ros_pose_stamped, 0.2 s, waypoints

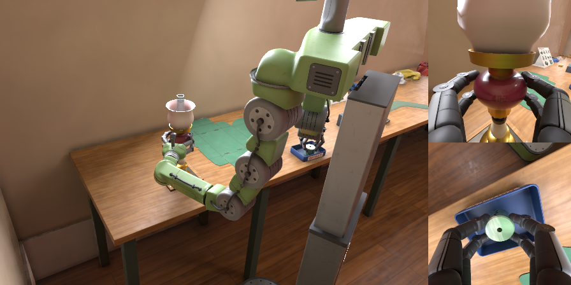R 157 -626 41, 0 0 -100, 75 66 0, 30, tips 19 -23 145, 18 23 145, -18 23 145, -18 -23 146. L 569 -73 215, 42 -91 0, -91 -42 1, 71, tips 19 45 146, 18 -43 147, -18 -41 147, -18 43 146. Base. Camera -195 954 972, 43 -74 -52, -85 -53 5
right_pose: {position: {x: 0.1571, y: -0.6261, z: 0.0409}, orientation: {x: -0.414, y: -0.910, z: 0.001, w: 0.001}}
right_gripper: {position: 0.0303}
right_thumb: {thumb_x: 0.0188, thumb_y: -0.0230, thumb_z: 0.1453}
right_index: {index_x: 0.0184, index_y: 0.0232, index_z: 0.1455}
right_middle: {middle_x: -0.0184, middle_y: 0.0229, middle_z: 0.1454}
right_ring: {ring_x: -0.0184, ring_y: -0.0231, ring_z: 0.1458}
left_pose: {position: {x: 0.5686, y: -0.0726, z: 0.2150}, orientation: {x: 0.596, y: -0.380, z: 0.594, w: 0.385}}
left_gripper: {position: 0.0713}
left_thumb: {thumb_x: 0.0189, thumb_y: 0.0446, thumb_z: 0.1463}
left_index: {index_x: 0.0184, index_y: -0.0427, index_z: 0.1465}
left_middle: {middle_x: -0.0184, middle_y: -0.0405, middle_z: 0.1465}
left_ring: {ring_x: -0.0184, ring_y: 0.0434, ring_z: 0.1464}
base: {forward: 0.0000, left: 0.0000, turn_left: 0.000}

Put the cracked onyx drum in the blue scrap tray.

right_pose: {position: {x: 0.1569, y: -0.6258, z: 0.0405}, orientation: {x: -0.414, y: -0.910, z: 0.001, w: 0.001}}
right_gripper: {position: 0.0153}
right_thumb: {thumb_x: 0.0179, thumb_y: -0.0070, thumb_z: 0.1393}
right_index: {index_x: 0.0199, index_y: -0.0018, index_z: 0.1350}
right_middle: {middle_x: -0.0169, middle_y: -0.0016, middle_z: 0.1354}
right_ring: {ring_x: -0.0169, ring_y: 0.0024, ring_z: 0.1353}
left_pose: {position: {x: 0.5686, y: -0.0726, z: 0.2157}, orientation: {x: 0.596, y: -0.379, z: 0.594, w: 0.385}}
left_gripper: {position: 0.0566}
left_thumb: {thumb_x: 0.0174, thumb_y: 0.0276, thumb_z: 0.1444}
left_index: {index_x: 0.0244, index_y: -0.0142, index_z: 0.1410}
left_middle: {middle_x: -0.0099, middle_y: -0.0136, middle_z: 0.1410}
left_ring: {ring_x: -0.0109, ring_y: 0.0149, ring_z: 0.1402}
base: {forward: 0.0001, left: 0.0000, turn_left: 0.000}
